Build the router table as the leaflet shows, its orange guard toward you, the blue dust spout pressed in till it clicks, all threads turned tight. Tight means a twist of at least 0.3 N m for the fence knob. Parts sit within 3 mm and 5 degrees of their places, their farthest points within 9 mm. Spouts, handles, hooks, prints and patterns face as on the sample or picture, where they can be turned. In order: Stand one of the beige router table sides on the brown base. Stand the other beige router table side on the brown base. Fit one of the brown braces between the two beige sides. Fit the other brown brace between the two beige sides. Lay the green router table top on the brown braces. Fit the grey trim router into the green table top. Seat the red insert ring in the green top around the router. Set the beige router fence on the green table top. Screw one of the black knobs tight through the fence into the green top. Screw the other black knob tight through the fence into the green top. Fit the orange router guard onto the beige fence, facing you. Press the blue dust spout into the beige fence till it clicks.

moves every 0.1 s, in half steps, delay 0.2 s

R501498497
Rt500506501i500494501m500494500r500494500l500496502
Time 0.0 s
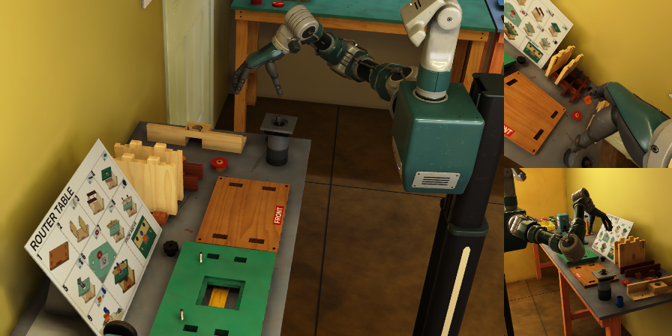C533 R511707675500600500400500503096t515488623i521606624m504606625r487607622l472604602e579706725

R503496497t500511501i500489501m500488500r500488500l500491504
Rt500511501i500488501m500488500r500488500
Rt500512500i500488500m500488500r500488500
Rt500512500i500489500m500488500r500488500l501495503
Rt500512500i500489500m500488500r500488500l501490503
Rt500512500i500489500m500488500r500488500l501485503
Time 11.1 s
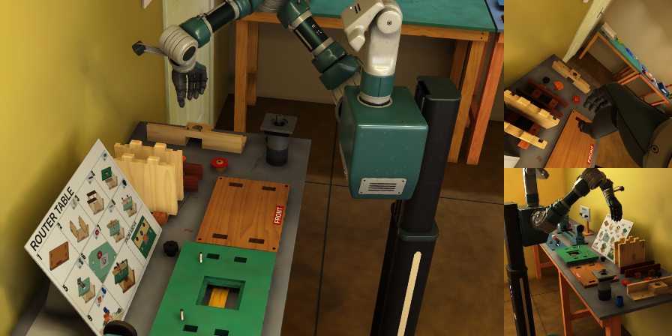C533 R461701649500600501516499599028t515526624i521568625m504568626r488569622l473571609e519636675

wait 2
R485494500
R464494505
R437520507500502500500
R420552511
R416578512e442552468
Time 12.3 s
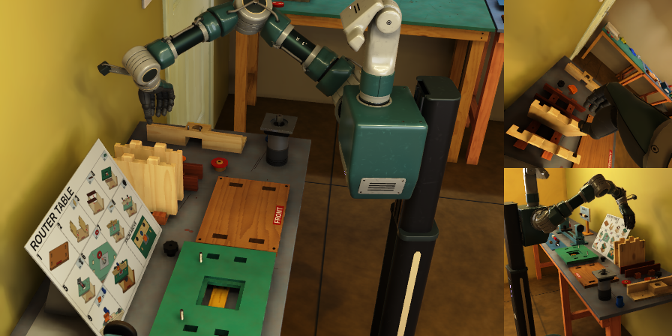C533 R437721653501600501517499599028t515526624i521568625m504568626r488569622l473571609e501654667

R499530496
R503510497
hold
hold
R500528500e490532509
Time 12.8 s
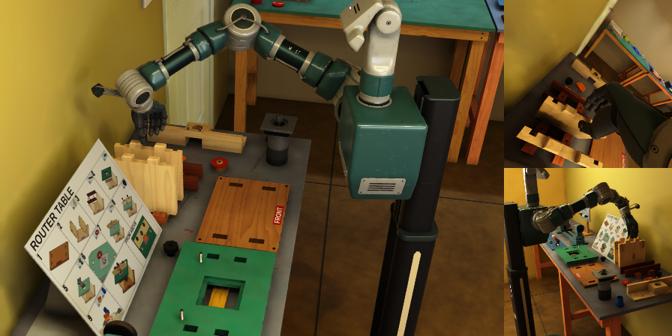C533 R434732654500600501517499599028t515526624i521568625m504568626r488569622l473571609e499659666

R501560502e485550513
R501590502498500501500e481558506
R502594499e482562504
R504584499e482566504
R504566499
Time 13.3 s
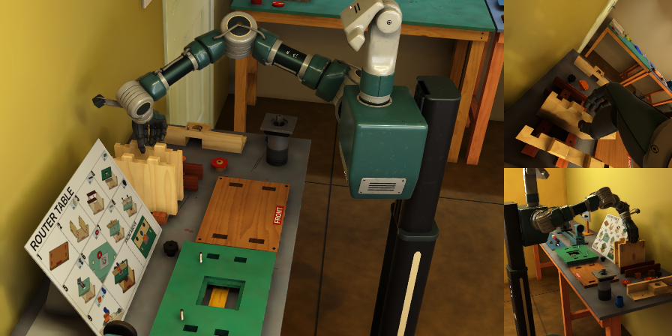C533 R433748654500600500517500599028t515526624i521568625m504568626r488569622l473571609e496670668

R504536499
R503512497
hold
hold
Rt500505500i500495500m500494500r500495500l500495500
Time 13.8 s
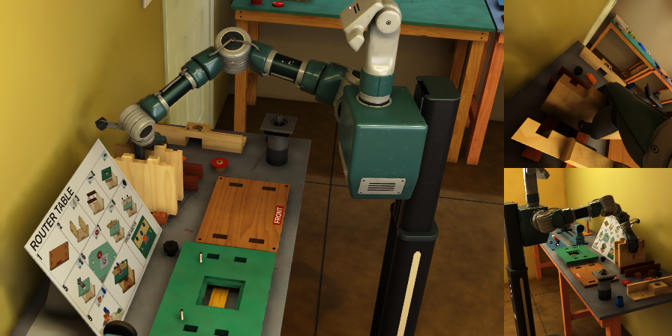C533 R434757654500600500517500599028t515526624i521568625m504568626r488569622l473571609e494676669

hold
Rt500505500i500495500m500494500r500495500l500495500
Rt500504500i500495500m500494500r500494500l500495500
Rt500505500i500495500m500494500r500495500l500495500
Rt499500500i500494500m500499499r500494500l500494500
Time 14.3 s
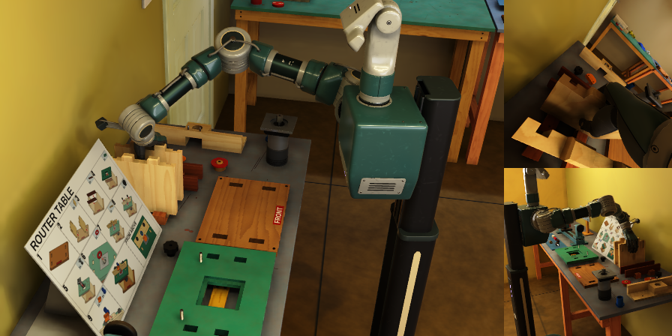C533 R433757654500600500517500599016t515531625i521561626m504561626r488561622l472563609e494676669

Rt500506498i500498499m500497498r500494500l500493500
Rt501515495i500495498m500496498r500498499l500495500
Rt502524492i499492497m500494498r500497499
Rt502526490i499490496m500494497r501496498l501498499
R503484497t502525491m500493497r501496499l501497499
R504458499
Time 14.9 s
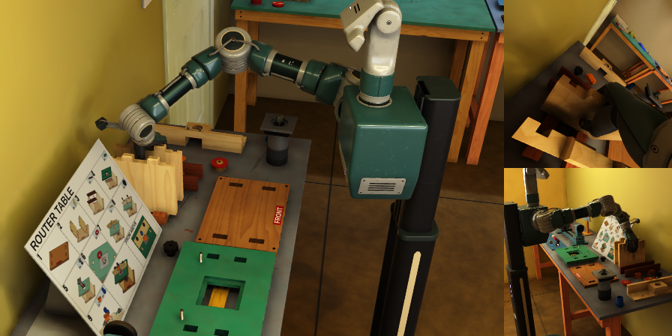C533 R433757654500600500516500599013t515531624i521559625m504559625r487559622l472558610e494676669

R511426503501492502500
R529402512501478502500r500496498
R545410522500460500500e549436562
R552438524502446499500i500487495m501493497e558448572
R551466522501438497500e560480582
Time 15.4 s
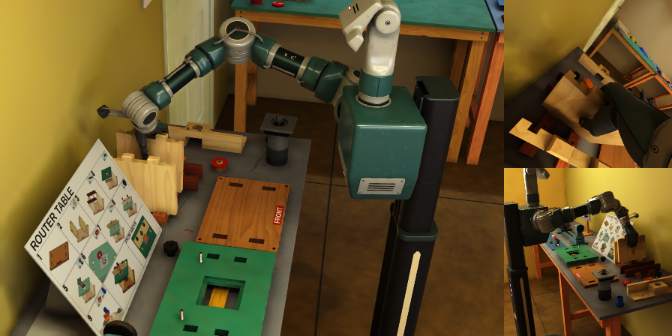C533 R437742656499600500506500600012t517533624i520561625m503559625r488557622l473555609e501665678

R548476520499434498500e564502591
R549480522500434500500t499523491r500499500e570510589
R551482522500434500500e577526591
R552484519500434500500
R551486522500434500500
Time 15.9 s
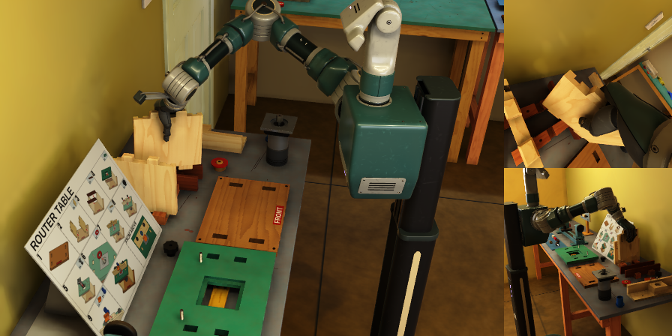C533 R450735662500600500452500588012t517533624i521561625m504559625r487557622l473555609e519664700

R552488519500434500500t498522492r500497499
R554492517500434500500
R554494517500434500500e603564560
R554496517500434500500
R555498514500434500500
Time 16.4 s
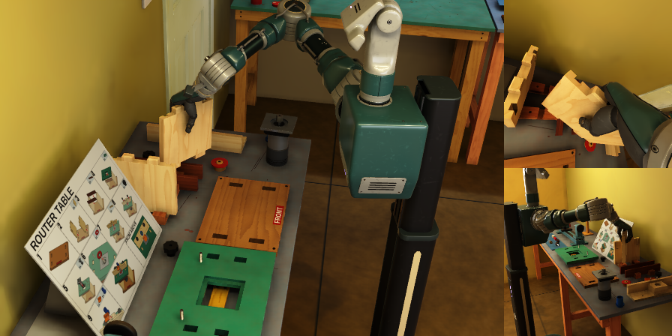C533 R463733667500600500411500546012t517532624i521560625m504559625r487557622l473555609e544675718

R557500507500434500500
R558502505502434499500
R556504503502434499500
R555506501502434499500
R556508499500434500500t497523491i500488496
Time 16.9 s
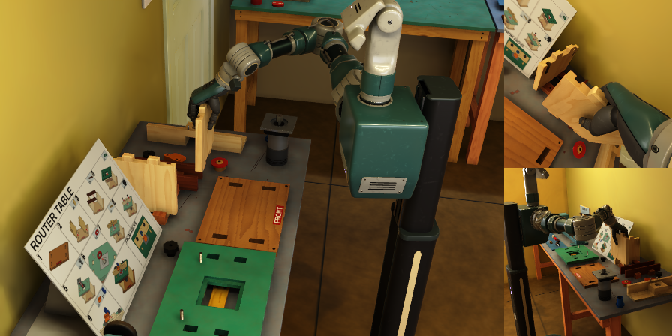C533 R476733670500600501401500490012t517532624i521560625m504559625r487557622l473555609e567691724

R558508496500434500500
R557510495502432499500e543536497
R555512495502432499500
R553514494500432500500
R555518495501434497500
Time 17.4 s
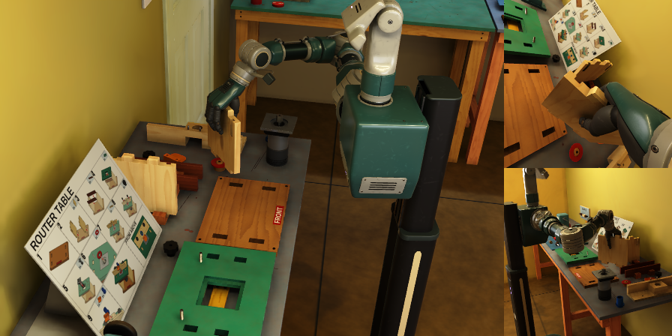C533 R490736670500600501423500436012t516532624i522561625m504559625r487557622l473555609e580700724

R554520493501434497500
R554526493502434499500e508508499
R559536494500434500500e508510498
R553544494500446500500t496522492r501497499l501499500
R538550494500466500500
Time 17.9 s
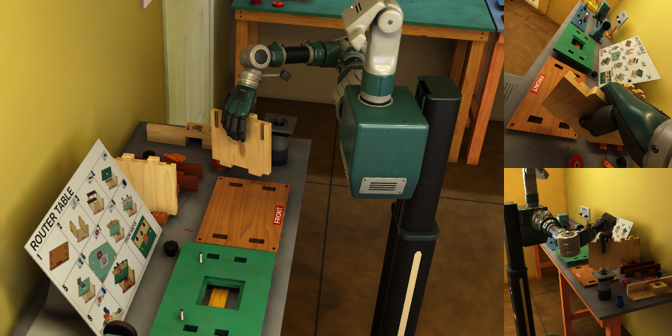C533 R504742669499600501471501404012t516532624i522560625m504559625r487557622l473555609e582702723

R522540495500484500500e506492500
R510520497
hold
hold
hold
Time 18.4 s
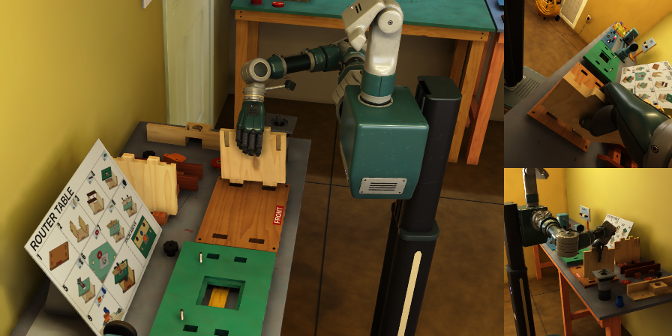C533 R511752668500600500492500400013t516532625i522560625m504559625r487557622l473555609e583701724

R504502499504500505500
R506506498505498509500
R508510498505498509500
R503510497
R501512497
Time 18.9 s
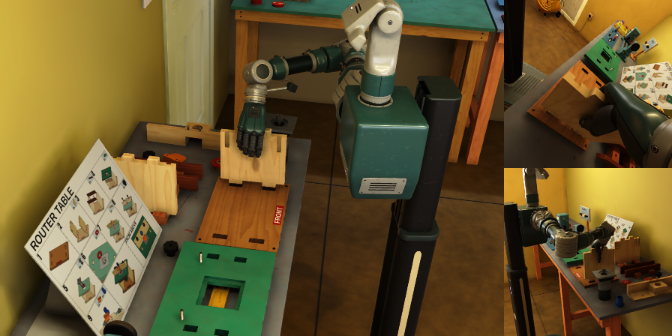C533 R511754668495600503493503400013t516532625i522560625m504559625r487557622l473555609e585702723

R501512497
R501514497
R501516497e498490501
R500522500500500500500e496486501
R500528500e498494501
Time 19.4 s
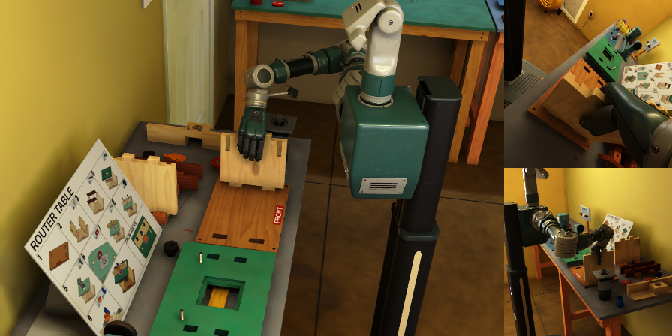C533 R511757668495600503493503400013t516532624i522560625m504559625r488557622l473555609e585701723

R500532500e498498501
R500530500500500500500e496492501
R500522500e496492501
R500518500t504524491l499500500
hold
